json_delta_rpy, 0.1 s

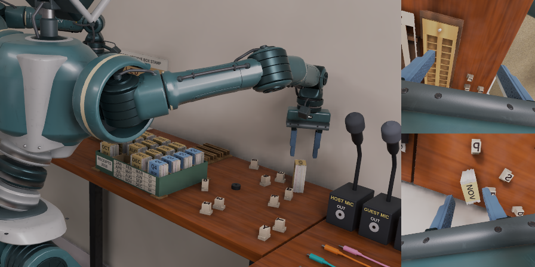R 585 -349 911, 0 0 -100, -57 82 0, 49. L 380 309 986, -1 1 -100, -100 0 1, 110. Base. Camera -620 -1021 1377, 72 63 -30, 67 -74 5

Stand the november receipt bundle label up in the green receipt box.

{"right": {"position": {"x": -0.2, "y": 1.4, "z": -3.1}, "rotation": {"roll": 0.1, "pitch": 0.1, "yaw": -0.1}, "grip": 0.36}}
